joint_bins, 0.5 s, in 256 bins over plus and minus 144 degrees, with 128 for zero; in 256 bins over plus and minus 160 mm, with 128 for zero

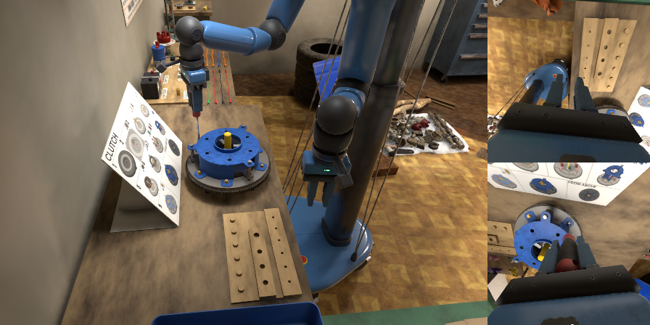R joints -34 28 81 0 -109 -166, 507 72 243, 0 0 -100, 34 -94 0, 33. L joints 61 -9 122 0 -112 -159, 223 472 202, 1 2 -100, 99 -14 1, 24. Torso joints 836. Base. Camera 458 990 742, -9 -78 -63, -99 10 1

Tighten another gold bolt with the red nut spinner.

128 128 128 128 128 145 0 128 128 128 128 128 128 66 128 128 128 128
